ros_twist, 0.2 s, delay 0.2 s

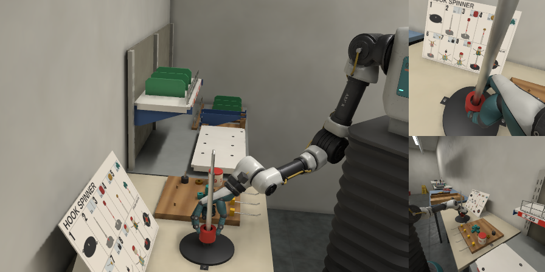R 496 -317 43, 33 30 -89, 69 -72 2, 40, tips 14 19 124, 24 74 126, 5 74 125, -10 43 56, -22 42 51. Base. Camera 1223 509 764, -60 -72 -35, -78 62 6

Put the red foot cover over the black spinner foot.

twist: {linear: {x: 0.001, y: 0.000, z: -0.019}, angular: {x: 0.00, y: 0.00, z: 0.00}}
gripper: {position: 0.026}
thumb: {thumb_x: 0.000, thumb_y: 0.000, thumb_z: 0.000}
index: {index_x: 0.000, index_y: 0.000, index_z: 0.000}
middle: {middle_x: 0.000, middle_y: 0.000, middle_z: 0.000}
ring: {ring_x: 0.000, ring_y: 0.000, ring_z: 0.000}
little: {little_x: 0.000, little_y: 0.000, little_z: 0.000}
cmd_vel: {linear: {x: 0.000, y: 0.000}, angular: {z: 0.00}}
